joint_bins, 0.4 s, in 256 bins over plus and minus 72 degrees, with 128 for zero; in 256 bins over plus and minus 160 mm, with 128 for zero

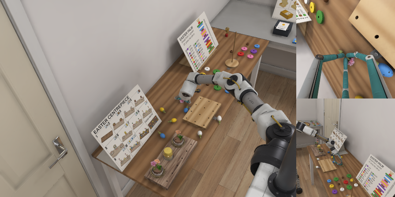R joints 79 50 -120 39 -96 34 84, 689 -668 18, 38 -43 -82, -13 85 -51, 6, tips 0 -10 198, 8 4 198, -8 4 198. Torso joints 399. Base. Camera 21 509 1388, 45 -55 -70, -83 -55 -10

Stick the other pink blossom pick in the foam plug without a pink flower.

127 128 128 127 128 128 128 19 128 125 130 134 131 130 122 131 130 128 128 128 128
